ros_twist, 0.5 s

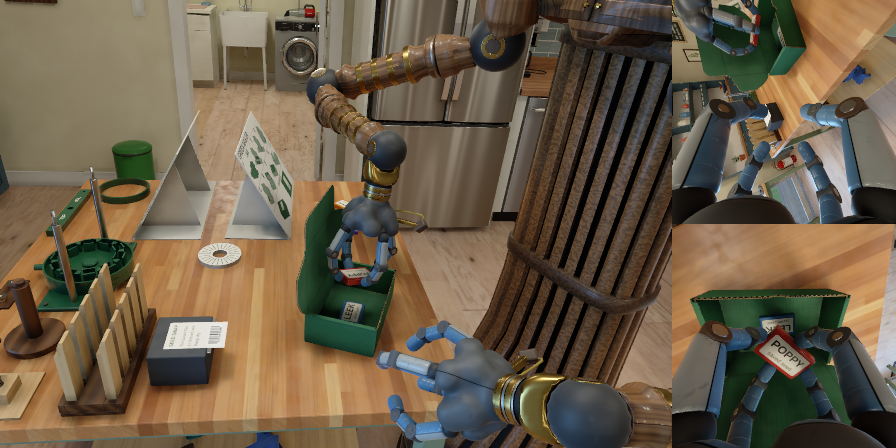R 491 -126 128, 19 5 -98, 98 2 20, 74, tips 0 -45 179, 34 0 177, 0 48 178, -32 0 178. L 611 222 187, 16 -86 -49, -76 21 -62, 70, tips 0 44 178, 44 0 179, 0 -45 179, -45 0 179. Base. Camera 1000 650 748, -44 -76 -48, -88 47 5

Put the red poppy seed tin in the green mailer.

right_twist: {linear: {x: 0.003, y: -0.001, z: -0.167}, angular: {x: -0.09, y: 0.34, z: -0.02}}
right_gripper: {position: 0.059}
right_thumb: {thumb_x: 0.000, thumb_y: 0.000, thumb_z: 0.000}
right_index: {index_x: 0.002, index_y: 0.000, index_z: 0.002}
right_middle: {middle_x: 0.000, middle_y: 0.000, middle_z: 0.000}
right_ring: {ring_x: 0.000, ring_y: 0.000, ring_z: 0.000}
left_twist: {linear: {x: 0.001, y: 0.000, z: -0.001}, angular: {x: 0.00, y: 0.00, z: 0.00}}
left_gripper: {position: 0.069}
left_thumb: {thumb_x: 0.000, thumb_y: 0.000, thumb_z: 0.000}
left_index: {index_x: 0.000, index_y: 0.000, index_z: 0.000}
left_middle: {middle_x: 0.000, middle_y: 0.000, middle_z: 0.000}
left_ring: {ring_x: 0.000, ring_y: 0.000, ring_z: 0.000}
cmd_vel: {linear: {x: 0.000, y: 0.000}, angular: {z: 0.000}}
